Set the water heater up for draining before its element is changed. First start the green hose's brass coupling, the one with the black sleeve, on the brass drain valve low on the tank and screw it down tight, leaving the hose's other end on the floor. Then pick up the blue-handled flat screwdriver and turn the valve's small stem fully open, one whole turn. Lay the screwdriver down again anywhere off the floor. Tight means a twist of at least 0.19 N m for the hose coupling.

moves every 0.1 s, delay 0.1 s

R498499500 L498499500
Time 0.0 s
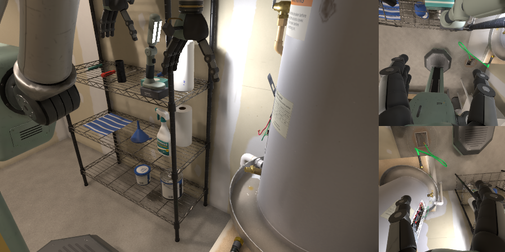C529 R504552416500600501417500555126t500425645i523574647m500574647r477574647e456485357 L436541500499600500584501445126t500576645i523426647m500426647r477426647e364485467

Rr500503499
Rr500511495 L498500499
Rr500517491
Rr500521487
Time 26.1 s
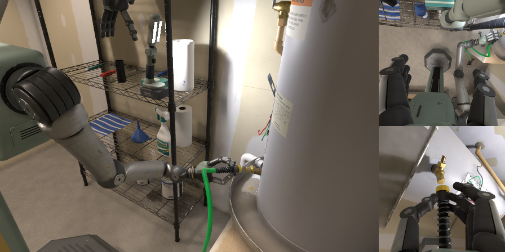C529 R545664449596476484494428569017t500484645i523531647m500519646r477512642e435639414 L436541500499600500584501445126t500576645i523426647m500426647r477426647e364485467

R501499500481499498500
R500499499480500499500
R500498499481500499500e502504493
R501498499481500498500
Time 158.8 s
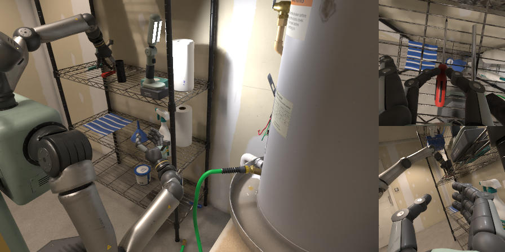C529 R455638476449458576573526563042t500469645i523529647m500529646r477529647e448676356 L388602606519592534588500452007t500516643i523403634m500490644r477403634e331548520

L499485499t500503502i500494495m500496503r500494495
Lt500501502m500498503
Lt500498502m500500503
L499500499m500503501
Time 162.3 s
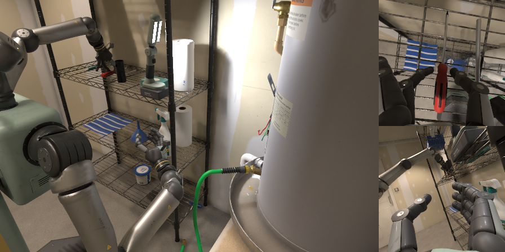C529 R455638476449458576573526563042t500469645i523529647m500529646r477529647e448676356 L388607606519592534588500452030t500525645i523398629m500477647r477398629e328549522

Lt500494500m500506500
Lt500499499m500502499
Lt500488495i500501501m500519492r500501501
Lt500477490i500504504m500534482r500504504
Lt500469484i500507506m500543473r500507506
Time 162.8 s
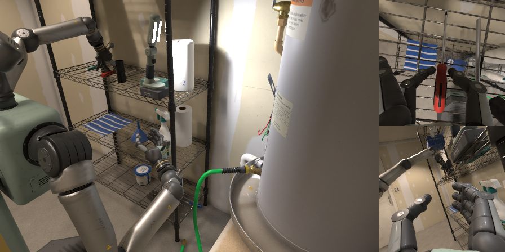C529 R455638476449458576573526563042t500469645i523529647m500529646r477529647e448676356 L388607606519592534588500452023t500521645i523398629m500480647r477398630e328549522

Li500508506m500541475r500508506
Li500507505m500539477r500507505
Li500506505r500506505
Li500507504r500507504
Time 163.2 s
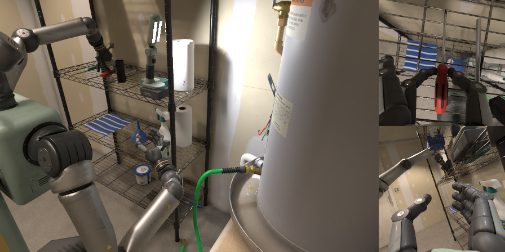C529 R455638476449458576573526563042t500469645i523529647m500529646r477529647e448676356 L388607606519592534588500452018t500520644i523406636m500484645r477406636e328549522

Li500507504r500507504
Li500506504r500506504
Lt500470484i500507504r500507504
hold
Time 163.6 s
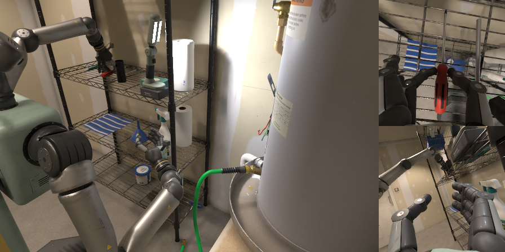C529 R455638476449458576573526563042t500469645i523529647m500529646r477529647e448676356 L388607606519592534588500452018t500520644i523414641m500484645r477413641e328549522

L499498499i500503501r500504502
L500493499i500502501r500503502
L500488499i500502501r500503502
L499484499
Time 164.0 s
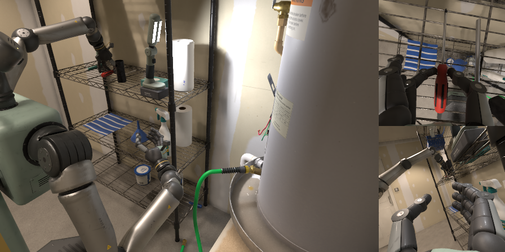C529 R455638476449458576573526563042t500469645i523529647m500529646r477529647e448676356 L388606606519592534588500452018t500520644i523419644m500484645r477417643e328549521

L499483498i500502501r500500499
L499483498
L499485499r500500499
L499490499i500501500r500503501
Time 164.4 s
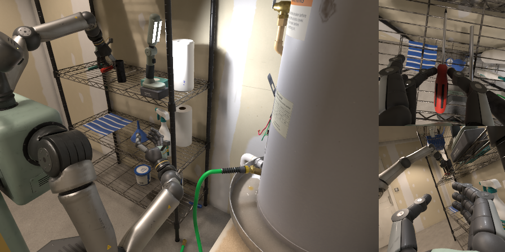C529 R455638476449458576573526563042t500469645i523529647m500529646r477529647e448676356 L388599606519592534587500452018t500520644i523421645m500484645r477419644e332547519

hold
L499499499
hold
hold
hold
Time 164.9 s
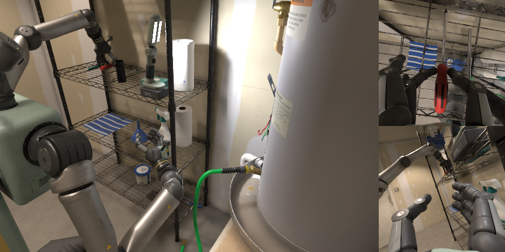C529 R455638476449458576573526563042t500469645i523529647m500529646r477529647e448676356 L388597606519592534588500452018t500520644i523422645m500484645r477422645e333546519

L496494483499498493500
L493487467499497485500
L489481458498496482500
L492482455497496482500
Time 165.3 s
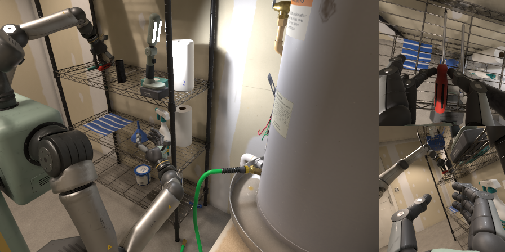C529 R455638476449458575573526563042t500469645i523529647m500529646r477529647e448676356 L387594597530589534588487455018t500520644i523422645m500484645r477422645e318545519

L496485454495495483500i500501500m500538478
L497487453493494485500
L498489449492493486500
L500491447491492487500
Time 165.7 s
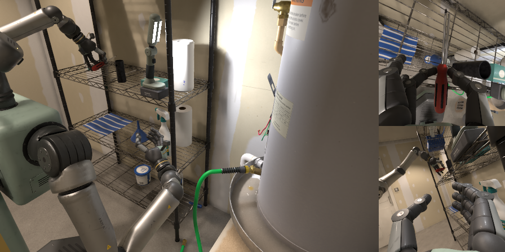C529 R455638476449459576573526563042t500469645i523529647m500529646r477529647e448676356 L385588577548582531586463464018t500520644i523423645m500484645r477422645e292550517

L502494449489492489500e476510494
L505497448487491491500
L508501448487490494500
L510504449486490495500
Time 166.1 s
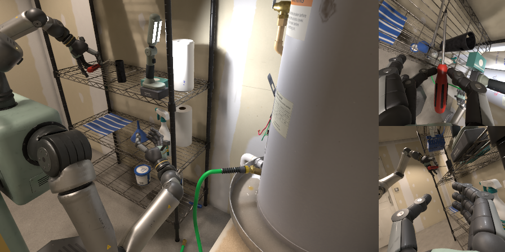C529 R455638476449458575573526563042t500469645i523529647m500529646r477529647e448676356 L387586555557578526582446483018t500520644i523423645m500484645r477422645e280555515

L512508450485490497500
L514512452485490499500
L516516454485489501500e514489501
L518519458485489503500e518488502
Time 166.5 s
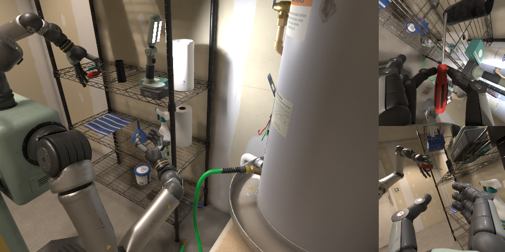C529 R455638476449459575573526563042t500469645i523529647m500529646r477529647e448676356 L392590534556581519581442508018t500520644i523423645m500484645r477422645e280555515

L520522460485490504500e524488505
L521525464486490505500e529490507
L522527467486490506500e534490508
L524531468486489507500e539492509
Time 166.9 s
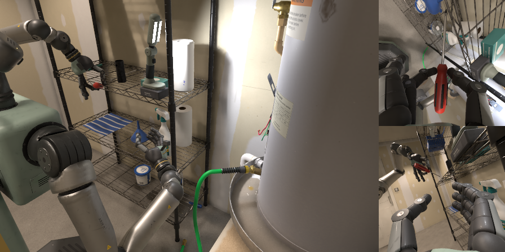C529 R455638476449458576573526563042t500469645i523529647m500529646r477529647e448676356 L401601517548587510581452533018t500520644i523423645m500484645r477422645e290550516

L526531472487490507500e543495510
L527533475488490507500e546498510
L530534477487490508500e551501509
L531534479488490508500t500469483m500538479
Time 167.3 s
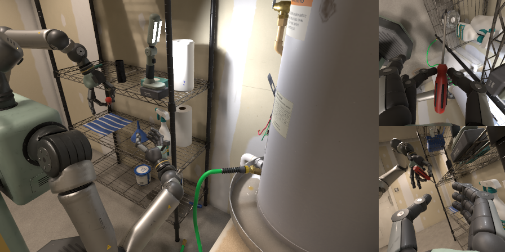C529 R455638476449458576573526563042t500469645i523529647m500529646r477529647e448676356 L412615505536593499579470553018t500520644i523423645m500484645r477422645e309547520

L533534482488490508500
L535533483488490509500
L537530486488491508500
L537527488489491507500
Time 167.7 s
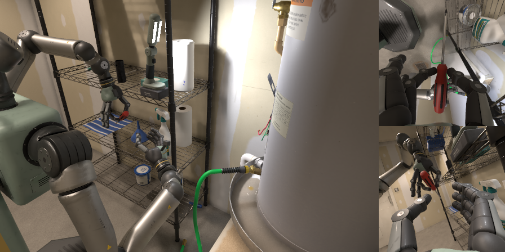C529 R455638476449458576573526563042t500469645i523529647m500529646r477529647e448676356 L427630497524596487573491568018t500519644i523423645m500483645r477422645e333551522

L531521491491492505500
L523512494493494503500
L511505497496497501500
hold
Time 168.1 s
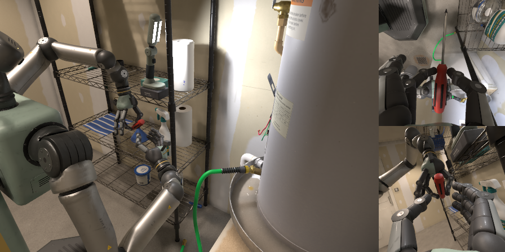C529 R455638476449458576573526563042t500469645i523529647m500529646r477529647e448676356 L440639493519596477565505576018t500519644i523423645m500483645r477422645e350558522

hold
hold
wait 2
L499499501
hold
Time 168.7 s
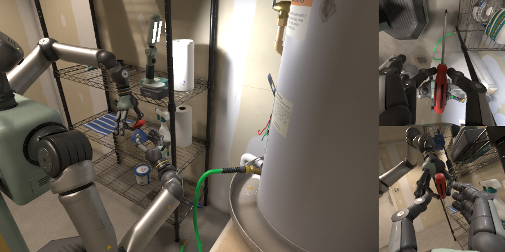C529 R455638476449458575573526563042t500469645i523529647m500529646r477529647e448676356 L440639493519595477565505576018t500519644i523423645m500483645r477422645e351559522

hold
hold
R495495505r500499500
R491490511500500499500t500506499i500497499m500497499r500497499
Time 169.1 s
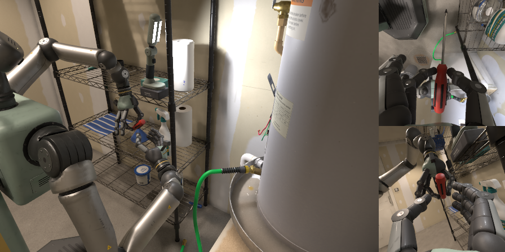C529 R455638476449458576573526563042t500469645i523529647m500529646r477529647e448676356 L440639494519595477565505576018t500519644i523423645m500483645r477422645e351559522

R489488514500501498500t500501500i500499500m500499500r500498500
R489488514t500503500i500498500m500498500r500498500
R490490513501500499500t500510498i500494499m500494499r500494499
R492490511501500499500t500501500i500499500m500499500r500499500
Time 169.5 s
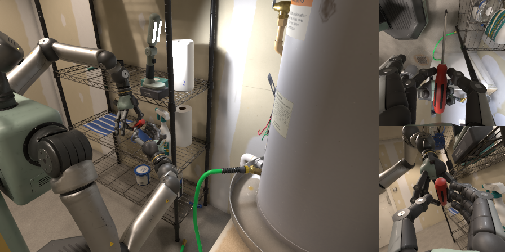C529 R451634482449459576573525563037t500472644i523527646m500527646r477526647e448678361 L440639494519595477565505576018t500519644i523423645m500483645r477422645e351559522

R493492509500501499500t500498500r500501500
R494494507t500495501m500503501
R496496504
hold
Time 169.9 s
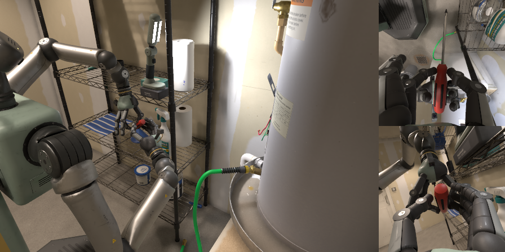C529 R449631486449459576574524563036t500472644i523526646m500526646r477526646e449679365 L440639494519595477565505576018t500519644i523423645m500483645r477422645e351559522

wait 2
Rt500503500i500497500m500496500r500497500
Rt500504500i500496500m500495500r500496500
Rt500504500m500495500r500496500
Rt500504500i500496500m500495500r500496500
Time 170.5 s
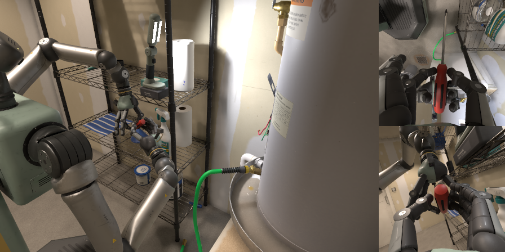C529 R449631486449459576574524563032t500474645i523524646m500524647r477524646e449679365 L440639494519595477565505576018t500519644i523423645m500483645r477422645e351559522

Rt500504500i500496500m500495500r500496500
Rt500504500i500496500m500495500r500496500
Rt500504500i500496500m500495500r500496500
Rt500504500i500496500m500500499r500496500
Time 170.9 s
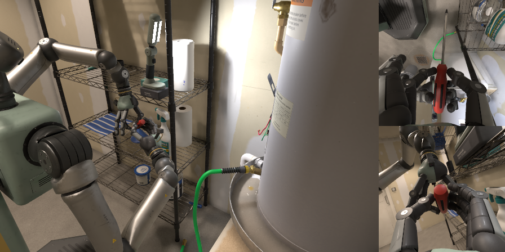C529 R449631486449459576574524563023t500478645i523519646m500519647r477520646e449679365 L440639494519595477565505576018t500519644i523423645m500483645r477422645e351559522

Rt500499500i500496500r500501500
Ri500496500m500501499r500501500
Ri500496500
Ri500496500m500501500
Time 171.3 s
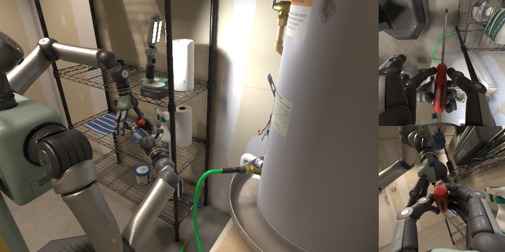C529 R449631486449459576574524563024t500478645i523515646m500520646r477520647e449679365 L440639494519595477565505576018t500519644i523423645m500483645r477422645e351559522

Ri500496500
Ri500496500
Ri500501500
Rt500510497i500496498m500495499r500494498
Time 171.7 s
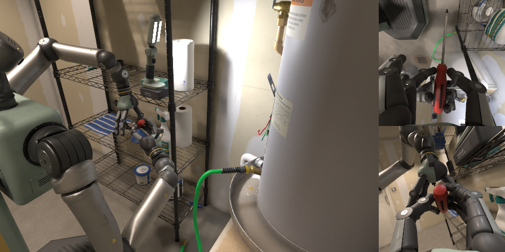C529 R449631486449459576574524563026t500477645i523512647m500521646r477520647e449679365 L440639494519595477565505576018t500519644i523423645m500483645r477422645e351559522

Rt500518493i500492496m500491497r500490497
Rt500514495i500494497m500493498r500493497
Rt500513495i500493497m500493498r500491497
Rt500515494i500491497m500492498r500489497
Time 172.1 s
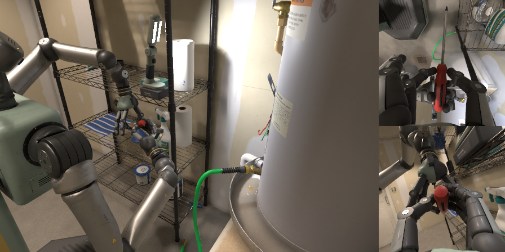C529 R449631486449459576574524563018t500482643i523510645m500518646r477519646e449679365 L440639494519595477565505576019t500519644i523423645m500483645r477422645e351559522

Rt500517493m500491497r500488496 L499499500
Rt500518492i500490497m500490497r500487496
Rt500519492m500490497r500486496
Rt500521490i500490496m500488496r500484495
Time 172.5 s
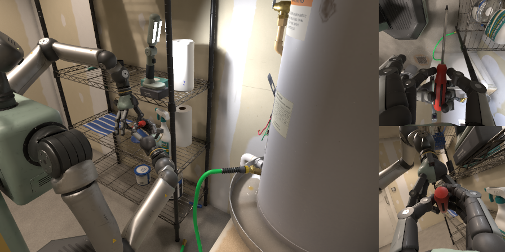C529 R449631486449460576574524563017t500483643i523508645m500517646r477518646e449679365 L440639494519595477565505576018t500519644i523423645m500482645r477422645e351559522

Rt500524488i500489495m500486495r500483494
Rt500525487r500482493
Ri500489495
Rt500524488m500486495
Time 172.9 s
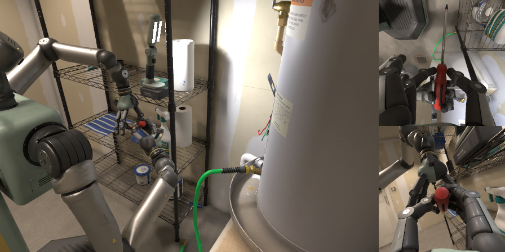C529 R449631486449460576574524562015t500484643i523507645m500517646r477518646e449679365 L440639494519595477565505576018t500519644i523423645m500482646r477422645e351559522

hold
Rt500513495i500495498m500493498r500490497
Rt500499500i500501500m500500501r500499500
Rm500501500r500501500
Ri500501500
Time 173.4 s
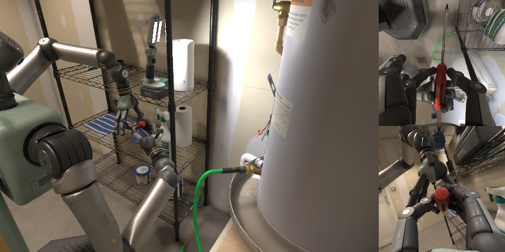C529 R449631486449460576574524562018t500482643i523508645m500518646r477519646e449679365 L440639494519595477565505576018t500519644i523423645m500482646r477422645e351558522

Rt500500499i500501500m500501500r500501500
Ri500501500m500501500
Rt500496500i500506500m500505500r500504500
Rt500491501i500513500m500507500r500507500
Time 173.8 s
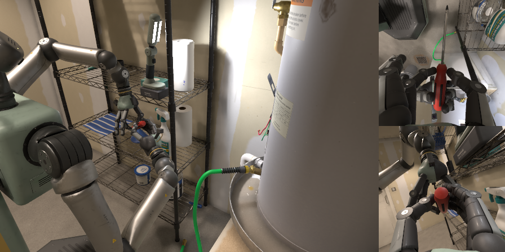C529 R449631486449459576574524563020t500481643i523509646m500519646r477521646e449679365 L440639494519595477565505576018t500519644i523423645m500482646r477422645e351559522

Rt500489501i500515500r500507500
Rt500493501i500512501m500503500r500503500
Rt500497501r500499500
Rt500501501
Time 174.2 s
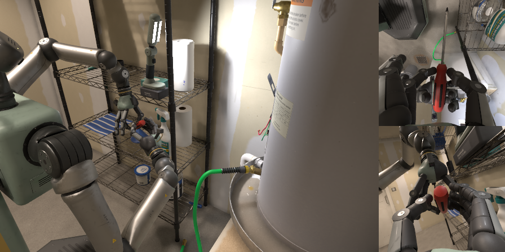C529 R449631486449459576574524563035t500472644i523524646m500525646r477527646e449679365 L440639494519595477565505576018t500519644i523423645m500482646r477422645e351559522

Rr500499500
hold
R499500499501500501500
R499502499503501503500
R498504499506502506500
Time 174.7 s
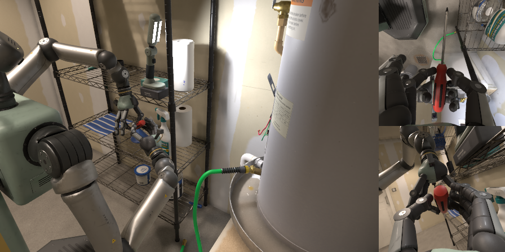C529 R449631486450458575574524563034t500473645i523525646m500525646r477525646e448679365 L440639494519595477565505576018t500519644i523423645m500482646r477422645e351559522

R498504499507502507500
R498503499507502507500
R499504500506502507500
R499503500504501505500
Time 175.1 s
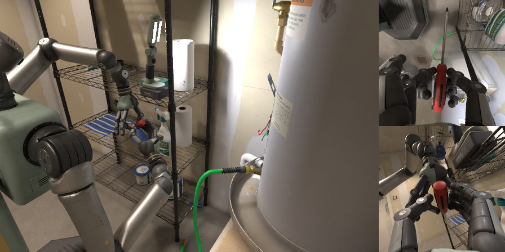C529 R449633486457446572573526563034t500473645i523525646m500525646r477525646e441681366 L440639494519595477565505576018t500519644i523423645m500482646r477422645e351559522

hold
hold
hold
R497498500t500503500i500497500m500497500r500497500
R497497501t500505500i500495500m500496500r500496500
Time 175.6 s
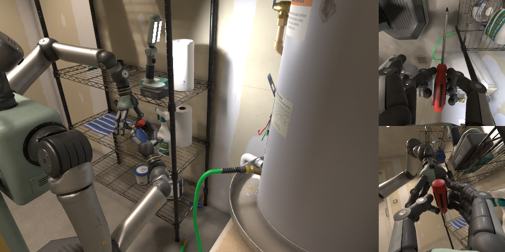C529 R449633486459443571573526563034t500473645i523525646m500525646r477525646e438682367 L440639494519595477565505576018t500519644i523423645m500482646r477422645e351559522

Rr500496500
Rt500505500i500495500m500496500r500496500
Rt500505500i500495500m500496500r500496500
Rt500499500i500495500m500496500r500496500
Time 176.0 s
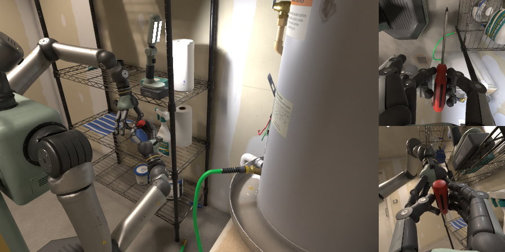C529 R448633486459443571573526563026t500477645i523521646m500521646r477521646e438683367 L440639494519595477565505576018t500519644i523423645m500482646r477422645e351559522

Rt500499500i500495500m500501500r500496500
Ri500495500r500501500
Ri500495500r500501500
R498499499t500507498i500498499m500496499r500497499
Rt500519493i500492496m500490497r500490497
